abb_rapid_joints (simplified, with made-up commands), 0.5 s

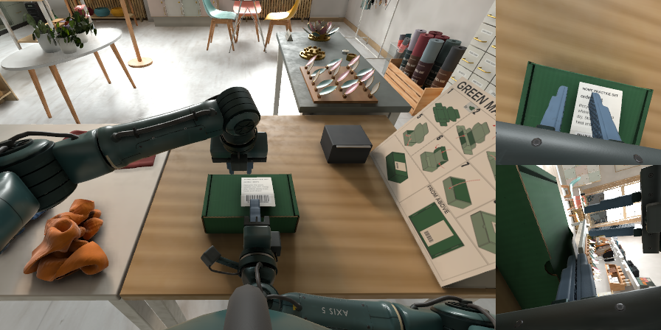R joints 28 20 -83 110 -54 -84 -4, 443 -15 94, 100 1 -8, 8 0 100, 0. L joints 74 15 -78 89 56 -90 70, 531 18 124, 34 0 -94, 1 -100 0, 30. Torso joints 414. Base. Head 0 43. Camera 112 0 527, 73 0 -68, 0 -100 0
T_ROB_R: MoveAbsJ [28.5,19.7,-82.7,110.0,-54.4,-84.0,-3.9], v10, fine, tool0;
T_ROB_R: g_MoveTo 0.3;
T_ROB_L: MoveAbsJ [74.2,15.3,-78.4,88.5,55.7,-90.1,70.3], v10, fine, tool0;
T_ROB_L: g_MoveTo 30.0;
Set_torso [413.8];
Set_base [0.0,0.0,0.0];
Set_head [0.0,43.1];

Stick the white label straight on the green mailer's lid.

T_ROB_R: MoveAbsJ [27.7,19.8,-83.3,108.5,-55.5,-83.5,-2.2], v30, fine, tool0;
T_ROB_R: g_MoveTo 0.0;
T_ROB_L: MoveAbsJ [71.7,7.8,-81.8,79.4,52.3,-85.3,71.1], v150, fine, tool0;
